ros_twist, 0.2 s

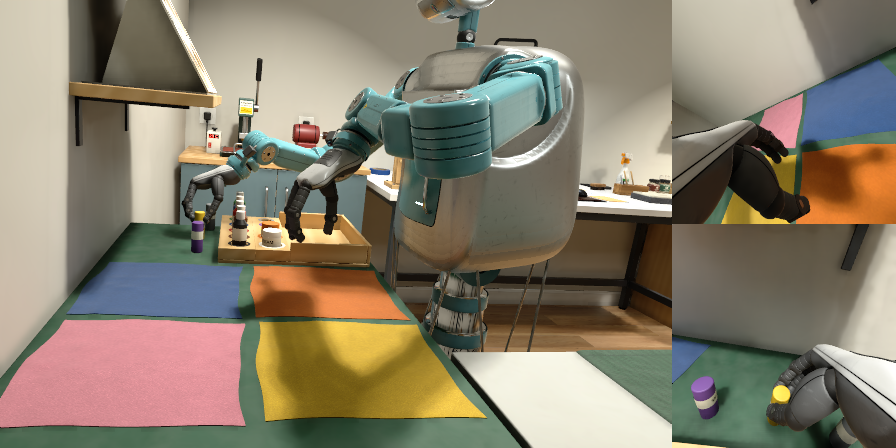R 589 -181 856, 17 47 -87, 94 -34 0, 17, tips 15 30 124, 22 61 126, 4 63 125. L 402 203 930, 0 0 -100, -82 -57 0, 60, tips 15 -10 124, 21 -85 125, 4 -84 125. Base. Camera 570 1006 1131, -24 -94 -22, -97 23 9

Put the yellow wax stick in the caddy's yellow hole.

right_twist: {linear: {x: 0.000, y: 0.000, z: 0.012}, angular: {x: 0.00, y: 0.00, z: 0.00}}
right_gripper: {position: 0.003}
right_thumb: {thumb_x: 0.000, thumb_y: 0.000, thumb_z: 0.000}
right_index: {index_x: 0.000, index_y: 0.000, index_z: 0.000}
right_middle: {middle_x: 0.000, middle_y: 0.000, middle_z: 0.000}
left_twist: {linear: {x: 0.000, y: 0.000, z: 0.000}, angular: {x: 0.00, y: 0.00, z: 0.00}}
left_gripper: {position: 0.060}
left_thumb: {thumb_x: 0.000, thumb_y: 0.000, thumb_z: 0.000}
left_index: {index_x: 0.000, index_y: 0.000, index_z: 0.000}
left_middle: {middle_x: 0.000, middle_y: 0.000, middle_z: 0.000}
cmd_vel: {linear: {x: 0.000, y: 0.000}, angular: {z: 0.00}}
